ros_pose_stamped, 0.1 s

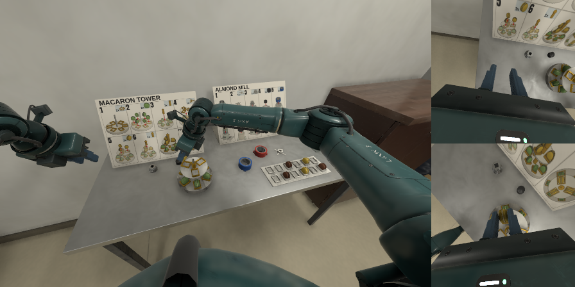R 514 44 131, 18 39 -90, 92 -40 1, 20. L 477 317 195, 47 -1 -88, 0 -100 1, 30. Base. Camera 113 -14 503, 76 -13 -63, -17 -99 0
right_pose: {position: {x: 0.5141, y: 0.0439, z: 0.1313}, orientation: {x: -0.815, y: -0.537, z: -0.186, w: 0.114}}
right_gripper: {position: 0.0200}
left_pose: {position: {x: 0.4772, y: 0.3165, z: 0.1945}, orientation: {x: 0.970, y: 0.000, z: 0.242, w: 0.003}}
left_gripper: {position: 0.0297}
base: {forward: 0.0000, left: 0.0000, turn_left: 0.000}

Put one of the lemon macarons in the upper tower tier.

right_pose: {position: {x: 0.5133, y: 0.0438, z: 0.1263}, orientation: {x: -0.815, y: -0.536, z: -0.187, w: 0.114}}
right_gripper: {position: 0.0193}
left_pose: {position: {x: 0.4772, y: 0.3166, z: 0.1944}, orientation: {x: 0.970, y: 0.000, z: 0.242, w: 0.003}}
